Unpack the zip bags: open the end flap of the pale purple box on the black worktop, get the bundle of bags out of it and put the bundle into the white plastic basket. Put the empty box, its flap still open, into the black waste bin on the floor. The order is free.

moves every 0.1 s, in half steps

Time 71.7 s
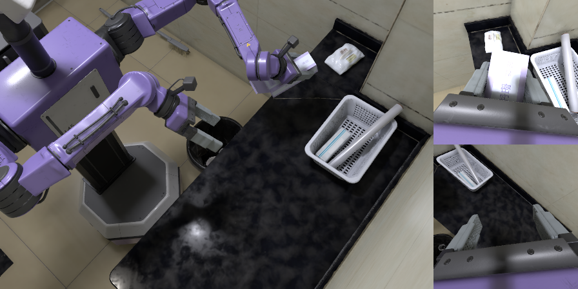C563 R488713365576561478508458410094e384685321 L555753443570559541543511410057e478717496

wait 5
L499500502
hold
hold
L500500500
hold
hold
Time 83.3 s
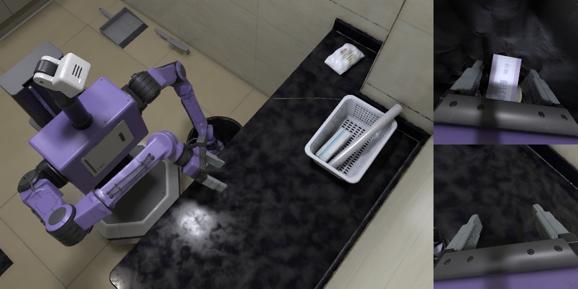C563 R489784365576561478508458410094e384757321 L480958447532584457419500441080e433844507

L494388498504496501500
L495380497506496502500
L495376494508496503500e482430551
L496376492508496503500
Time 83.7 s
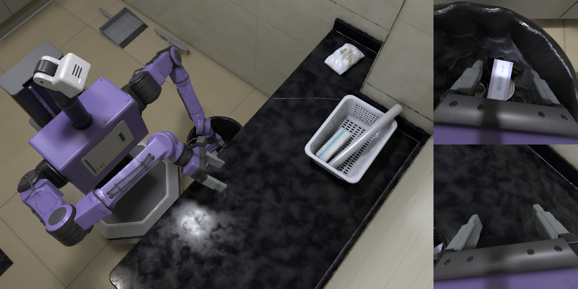C563 R489784365576561478508458410094e384757321 L479937447532586461421502439080e430832517

L494378491508494503500
L496396492506496502500
L496420495504496501500e493456520
L500454497e492476511
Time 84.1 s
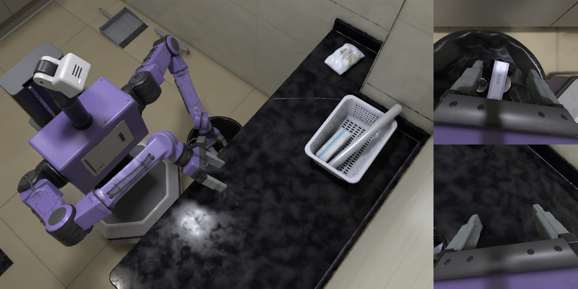C563 R489784365576561478508458410094e384757321 L478920445532588465422503437080e429821523

L498478499502498501500
hold
hold
hold
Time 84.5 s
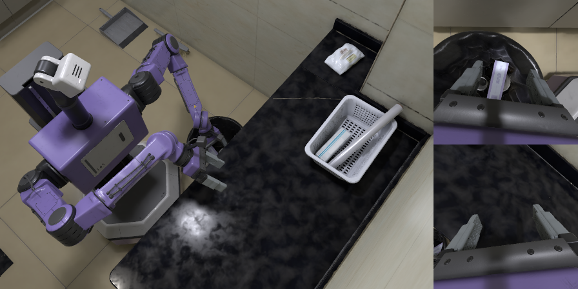C563 R489784365576561478508458410094e384757321 L478919445532588465423503437080e428820523

hold
hold
hold
hold
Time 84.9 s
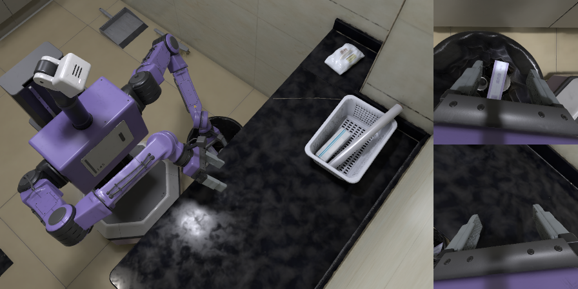C563 R489784365576561478508458410094e384757321 L478919445532588465423503437080e428820523

hold
hold
hold
hold
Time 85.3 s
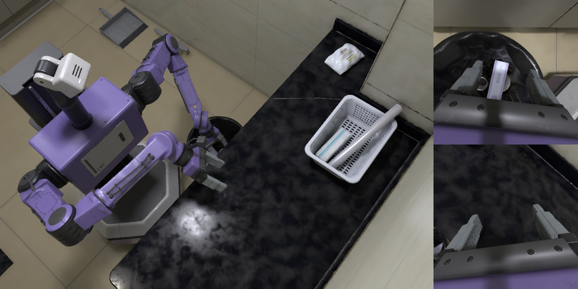C563 R489784365576561478508458410094e384757321 L478919445532588465423503437080e428820523

done
